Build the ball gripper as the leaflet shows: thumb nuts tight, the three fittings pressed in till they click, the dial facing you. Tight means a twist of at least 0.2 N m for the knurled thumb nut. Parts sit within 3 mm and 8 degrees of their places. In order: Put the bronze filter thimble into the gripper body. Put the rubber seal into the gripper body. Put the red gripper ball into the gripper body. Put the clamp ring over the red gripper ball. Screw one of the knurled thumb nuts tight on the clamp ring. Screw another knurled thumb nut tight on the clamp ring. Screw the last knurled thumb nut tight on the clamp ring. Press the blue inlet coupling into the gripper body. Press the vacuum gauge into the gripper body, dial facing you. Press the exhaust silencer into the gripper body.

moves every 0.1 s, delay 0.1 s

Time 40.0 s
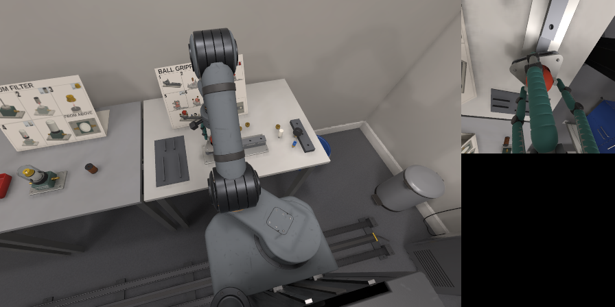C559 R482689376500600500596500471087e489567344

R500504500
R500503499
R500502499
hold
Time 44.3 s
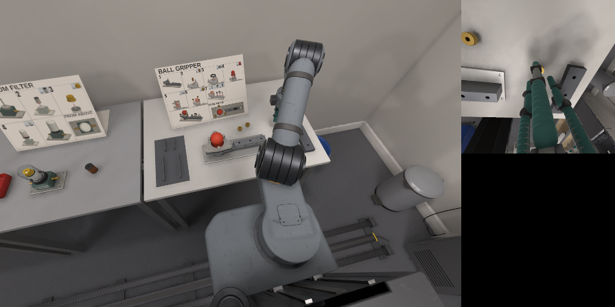C559 R559702413500600500541500591044e548588372

R500502502500493500500
R501504503500486500500
R501507503500483500500
R501509502501485500500
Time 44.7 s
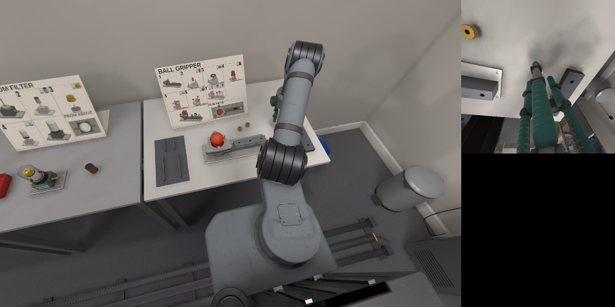C559 R559704414500600500525501597044e548590373

R500512501501490500500
R500514500500496500470
R500510501
hold
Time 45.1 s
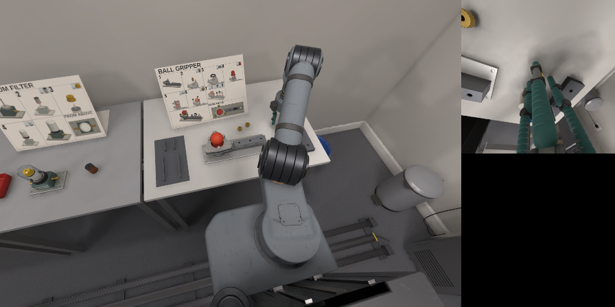C559 R559709414500600500516500599041e549593374

hold
hold
hold
R500500500
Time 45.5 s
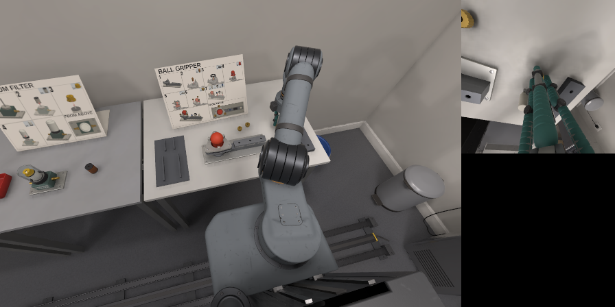C559 R559709414500600500516500599024e549593374

hold
R499499499
R496492497500497500500
R490484494500493500500
